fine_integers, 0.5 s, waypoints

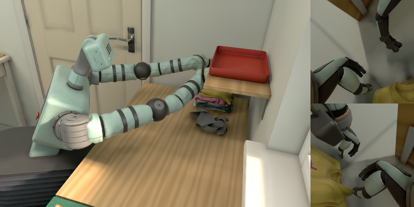R 873 48 140, 50 15 -85, 82 24 53, 30, tips 12 18 104, 18 61 105, 3 61 105. L 929 154 145, 61 -9 -79, -78 12 -62, 30, tips 12 -18 105, 18 -61 106, 3 -60 105. Base. Camera 279 -980 723, 18 84 -52, 98 -20 2
87338,4825,13978,16478,21947,6324,3003,1222,1798,10444,1773,6066,10526,329,6057,10526,92936,15360,14526,-17146,19853,-6798,2996,1232,-1806,10454,1780,-6076,10560,342,-6047,10526,0,0,0

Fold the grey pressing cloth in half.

73476,5490,17809,17102,22696,4948,3033,1236,1771,10446,1770,6073,10524,336,6002,10513,80077,17382,18657,-18590,21325,-4581,3024,1247,-1780,10456,1776,-6083,10558,346,-6054,10522,-2,4,4
